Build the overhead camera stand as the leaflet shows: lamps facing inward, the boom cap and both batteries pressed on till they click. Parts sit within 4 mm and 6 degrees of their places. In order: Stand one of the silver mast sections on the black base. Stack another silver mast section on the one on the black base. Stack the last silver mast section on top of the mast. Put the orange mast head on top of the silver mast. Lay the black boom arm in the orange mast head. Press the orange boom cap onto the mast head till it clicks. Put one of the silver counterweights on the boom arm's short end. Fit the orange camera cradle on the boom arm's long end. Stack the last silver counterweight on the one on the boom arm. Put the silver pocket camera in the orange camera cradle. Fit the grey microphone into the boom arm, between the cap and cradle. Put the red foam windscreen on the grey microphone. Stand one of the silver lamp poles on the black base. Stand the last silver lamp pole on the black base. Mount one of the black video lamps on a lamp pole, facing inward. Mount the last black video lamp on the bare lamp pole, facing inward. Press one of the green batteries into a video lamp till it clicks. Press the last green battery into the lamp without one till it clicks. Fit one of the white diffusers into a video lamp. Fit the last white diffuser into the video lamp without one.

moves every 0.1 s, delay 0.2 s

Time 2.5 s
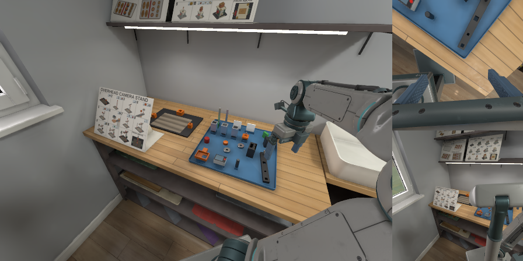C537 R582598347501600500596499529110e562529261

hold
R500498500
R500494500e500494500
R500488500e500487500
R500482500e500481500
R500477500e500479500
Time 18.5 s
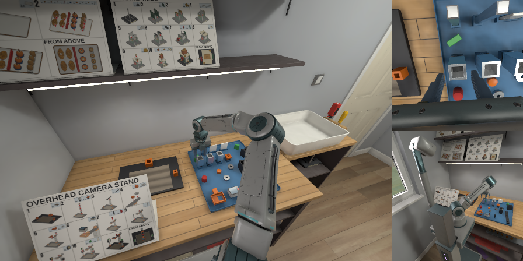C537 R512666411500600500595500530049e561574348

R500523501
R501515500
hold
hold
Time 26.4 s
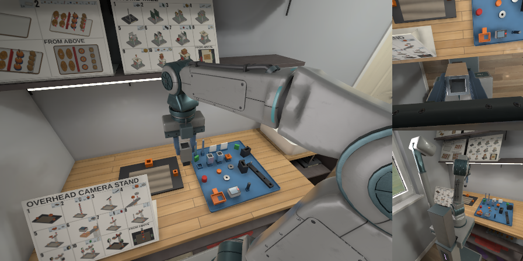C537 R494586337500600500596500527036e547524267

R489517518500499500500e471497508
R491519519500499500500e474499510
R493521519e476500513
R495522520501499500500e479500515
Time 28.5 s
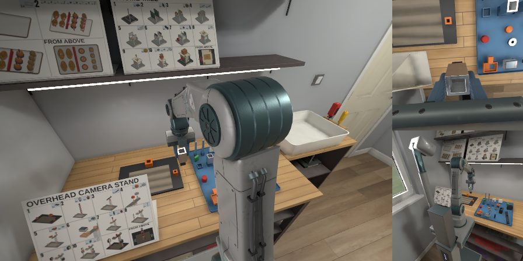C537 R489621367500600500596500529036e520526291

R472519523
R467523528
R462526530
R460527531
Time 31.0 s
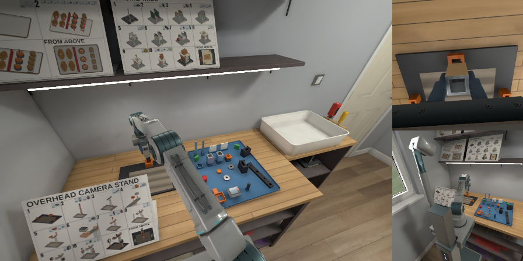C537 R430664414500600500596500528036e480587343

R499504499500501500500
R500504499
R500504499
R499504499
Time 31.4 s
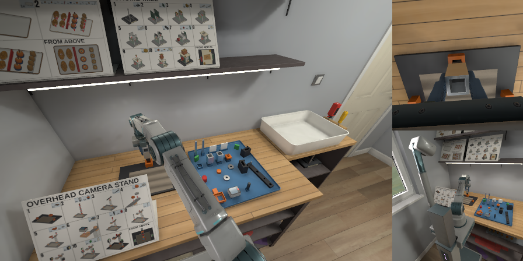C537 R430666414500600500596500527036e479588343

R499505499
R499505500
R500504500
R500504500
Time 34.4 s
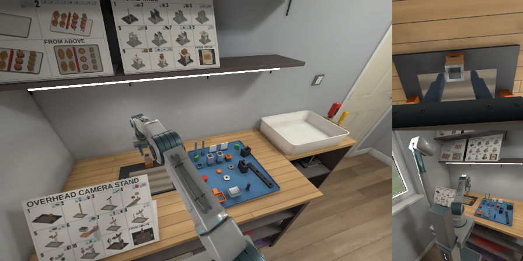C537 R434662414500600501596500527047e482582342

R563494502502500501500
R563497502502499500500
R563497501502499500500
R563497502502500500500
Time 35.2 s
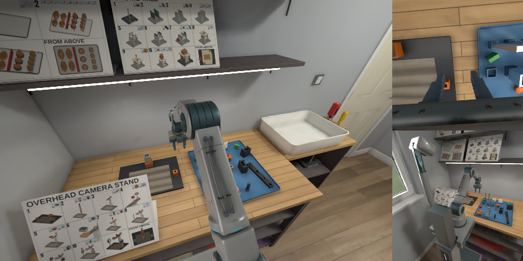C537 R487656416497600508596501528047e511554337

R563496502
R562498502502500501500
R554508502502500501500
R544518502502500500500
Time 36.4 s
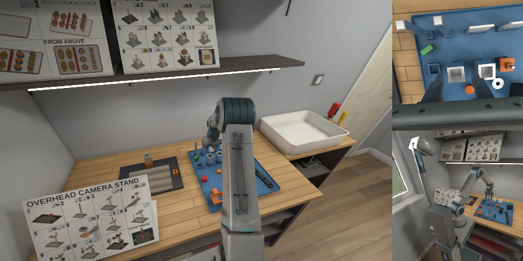C537 R527665417496599513596500529050e532553338

R498521498
R499522499
R500520499
R500517499
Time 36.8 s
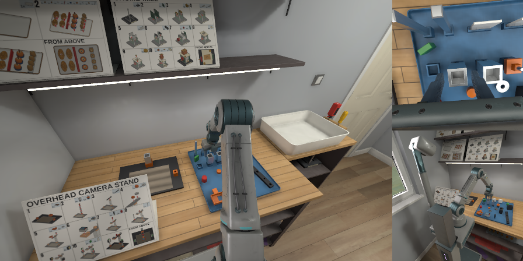C537 R526674416496599513595500530050e531557342

R500509500
hold
R500500500
R500500500500500500460
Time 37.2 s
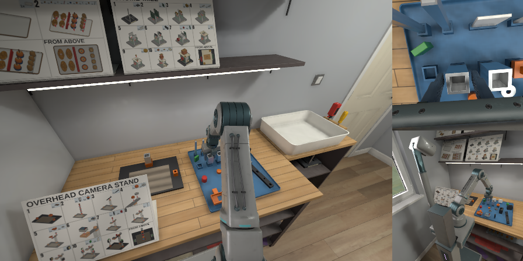C537 R527678416496599513595500530050e532559343

R500500500500500500460
R500500500500500500460
R500500500500500500490
R500500500500500500490
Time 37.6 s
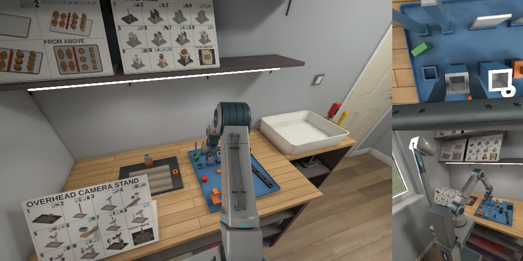C537 R526678416496599513595500530036e531559343

R500500500500500500490
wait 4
R500487500
R499472500
R494459499
R485455499
R466464499
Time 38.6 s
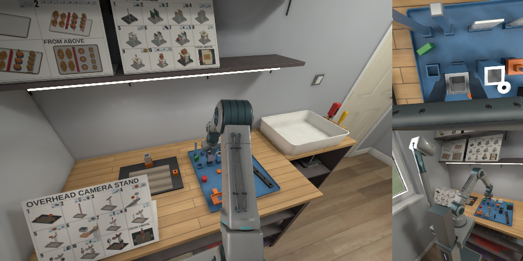C537 R525668416496599513595500530036e531554339

R448478499500501500500
R439487499
R438489499
R439489499500501501500
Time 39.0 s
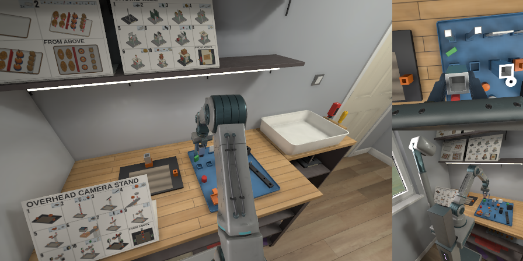C537 R506656416496599513596500529036e521550334

R438490499
R438490499
R438489499
R438489498500501500500
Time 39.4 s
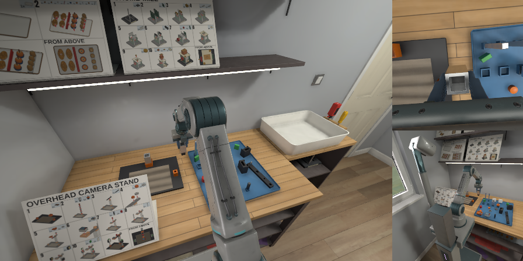C537 R478652415496599513596500528036e508552333

R438489498
R438490499
R439491500
R442495500501501500500
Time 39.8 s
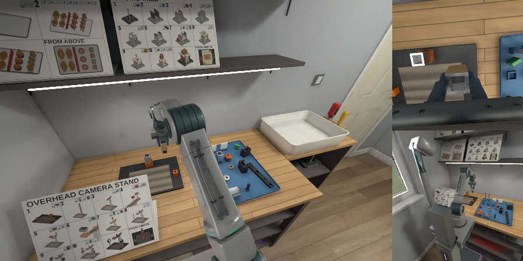C537 R451647415496599513596500527036e494559334

R449502499
R469513499
R489520500500500501500
R499514501
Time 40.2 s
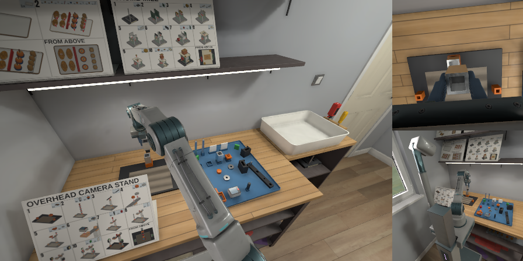C537 R430649414497599514596499526036e482571336

hold
hold
hold
hold
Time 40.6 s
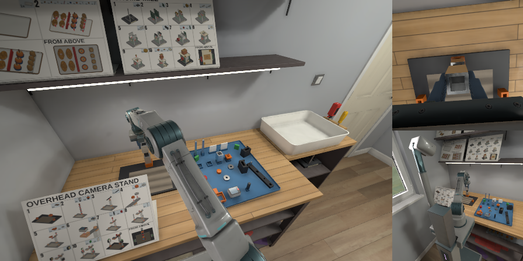C537 R429653414496599513596500526036e482572336

R501500500
hold
R501502500
R500503500
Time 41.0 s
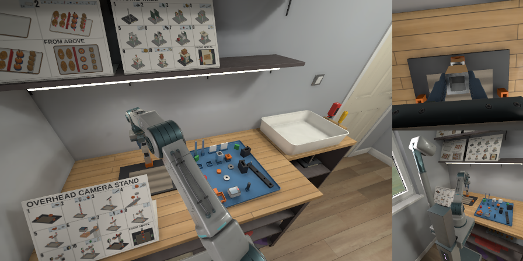C537 R430653414496599513596500526036e482572336

R500503500
R500503500
R501504500
R500505500
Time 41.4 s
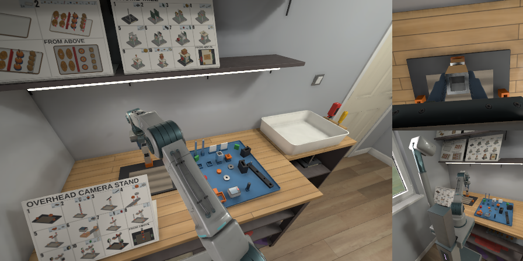C537 R430655414496599513596500526036e481573337

R500505500
R500505500
R500504500
R500504500
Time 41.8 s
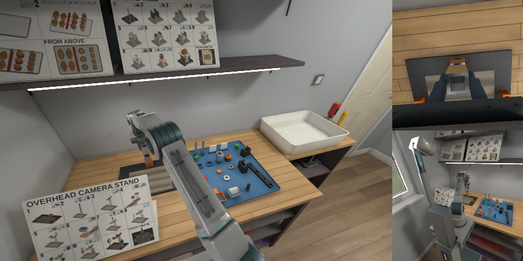C537 R429657415496599513596500526036e481574337

R500505500
R501505500
R501505500
R500504501
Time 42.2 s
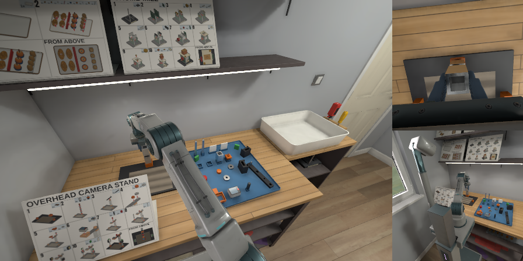C537 R430659415496599513596500526036e481575337

R500504501
R500504500
R500505500
R500504500
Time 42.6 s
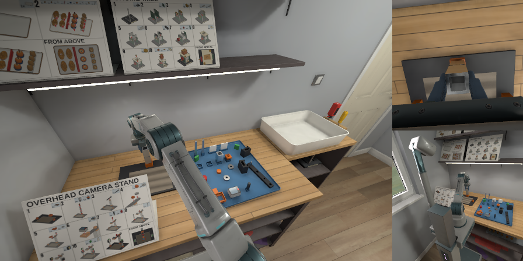C537 R429662415496599513596500526036e481576338

hold
hold
R500500500
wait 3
R500500500500500500511
hold
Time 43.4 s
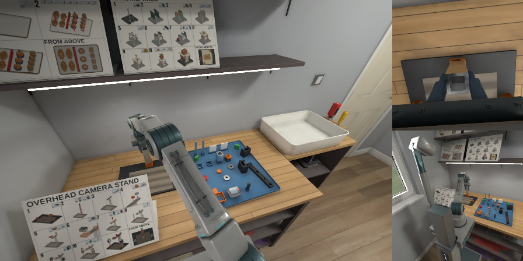C537 R429662415496599513596500526036e480576338

hold
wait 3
R501488500
R505475501
R516465501
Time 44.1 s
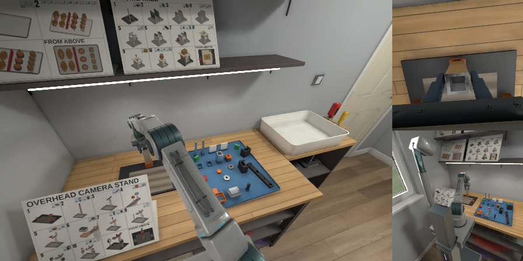C537 R430660415496599513596500526047e481575338

R529464501
R544475502
R556491503500499500500
R561503503
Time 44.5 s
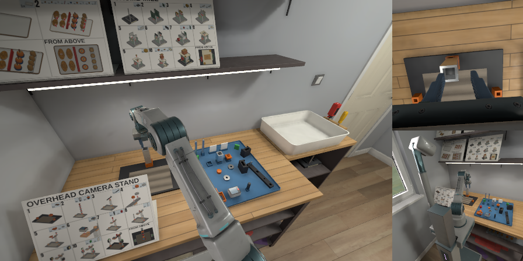C537 R438647415496599514596500526047e489564335

R562507503
R562508503
R562508503500499499500
R562508504
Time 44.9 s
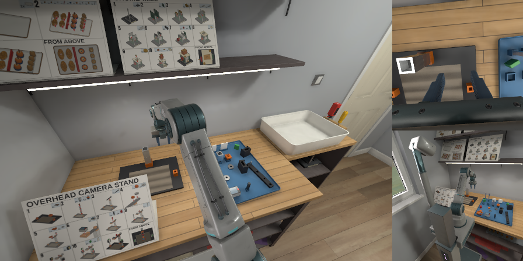C537 R465648417496599514596501527047e503554334

R562508504
R562509503
R562509503500499500500
R561508503
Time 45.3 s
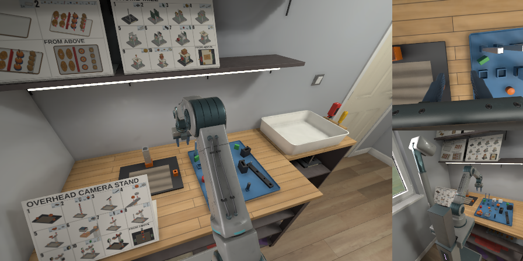C537 R496653418496599514596500528047e516551335

R561508504500500500503
R562508504
R561509503
R555514503500499500500
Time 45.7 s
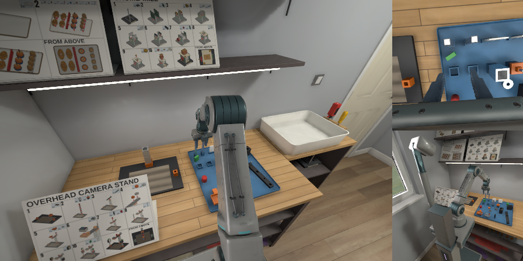C537 R519656420496599514596500529050e529551336

R545521503
R527525502
R510523501
R501514500500500499500
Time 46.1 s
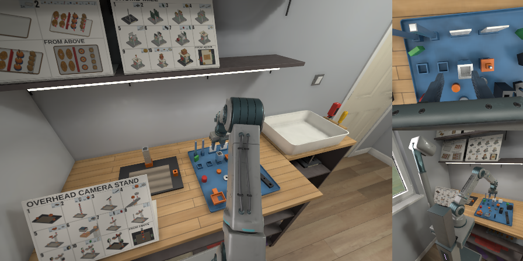C537 R541663421495599514595501530050e539555340

R500505500
hold
hold
R500510500
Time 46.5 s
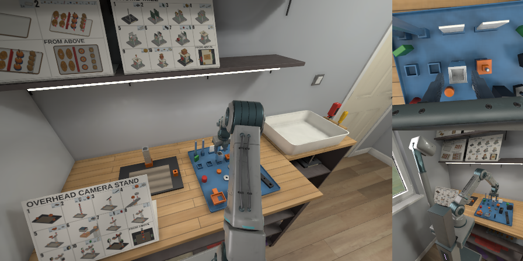C537 R542668421496599514595500530050e540557342

R500521500
R500524500
R500520500
R500511499
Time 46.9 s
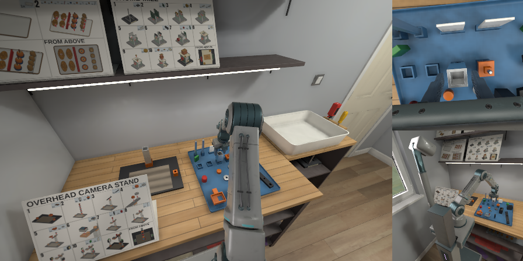C537 R543675421496599514595500530050e540561344

R500504499
R500500500
R500500500500500500460
R500500500500500500460
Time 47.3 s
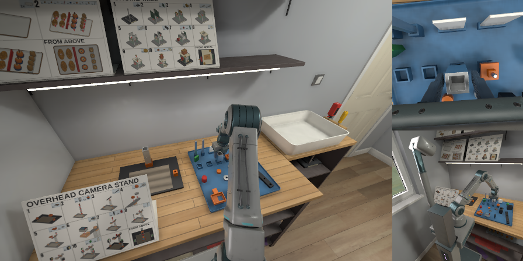C537 R543678421496599514595500530050e540562345

R500500500500500500464
hold
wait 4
R500487500
R499472500
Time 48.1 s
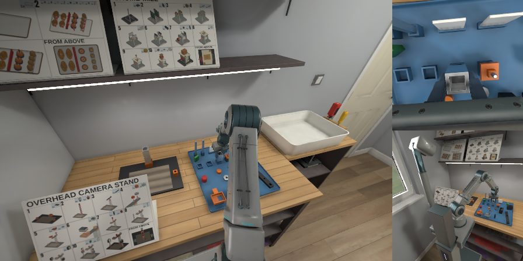C537 R542678421496599513595500530036e540562345

R493459499
R483455498
R465464498
R448477497
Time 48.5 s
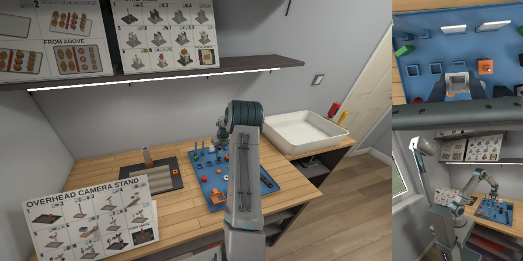C537 R539663421496599514595500530036e537554339

R440484496
R439486496500501500500
R440486496
R440487496
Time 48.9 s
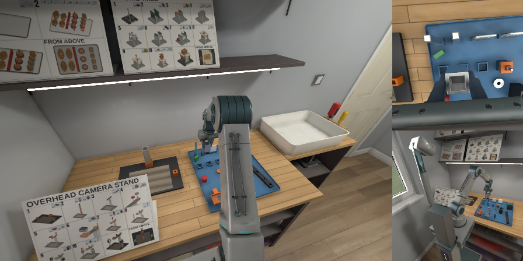C537 R515655419496599514596500529036e525550335

R439486497
R439486496500501501500
R439486496
R439487497
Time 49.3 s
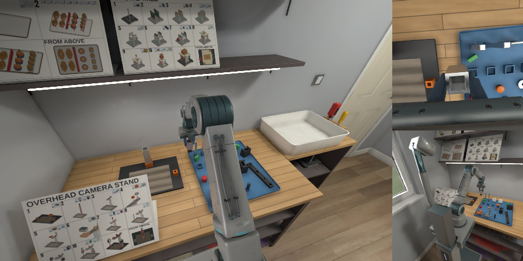C537 R488649418496599514596500528036e512550333

R439486497500500500500
R440486496
R440486496
R440487497500501500500
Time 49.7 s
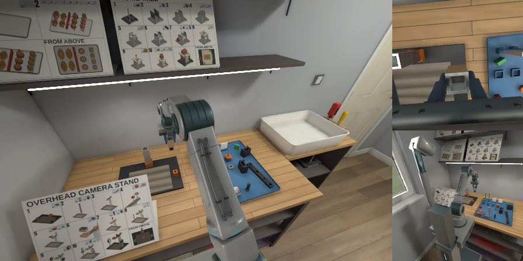C537 R461643416496599513596500528036e500555333

R442487497
R447489497
R462497498
R477506499
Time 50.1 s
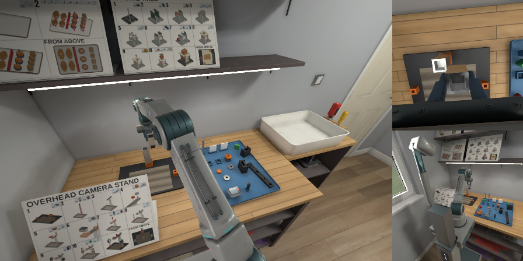C537 R436638415497599513596500527036e487564334

R490506500
hold
hold
hold
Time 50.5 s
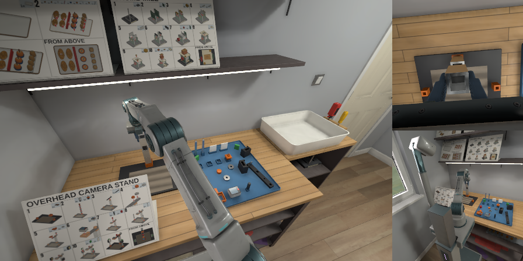C537 R430639414496599513596500527036e483569335

hold
R500500500
R500501500
R500502500
R500503500
